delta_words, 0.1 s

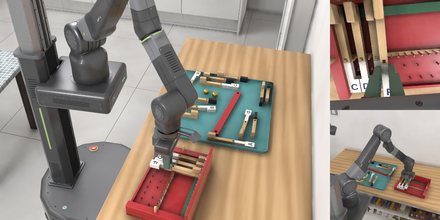R 4 898 839, 0 100 0, -34 0 -94, 11. Base. Camera 965, 0 63 78, 100 1 0

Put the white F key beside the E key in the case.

R left 1 down 11 close 11 B500500500
